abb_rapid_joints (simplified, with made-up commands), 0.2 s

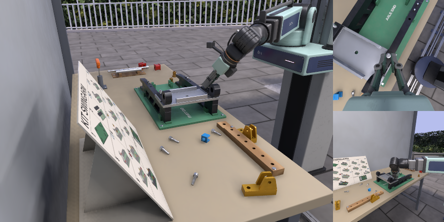R joints -31 85 26 26 -38 -87 94, 558 145 912, 32 -53 -79, -86 -50 -1, 12. Torso joints 642. Base. Camera 1010 989 1237, -28 -86 -43, -95 32 -3
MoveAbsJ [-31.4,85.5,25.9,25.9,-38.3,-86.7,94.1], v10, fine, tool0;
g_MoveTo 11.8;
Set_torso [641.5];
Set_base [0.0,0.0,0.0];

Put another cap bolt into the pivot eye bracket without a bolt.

g_MoveTo 25.0;
Set_base [0.0,-0.1,0.0];
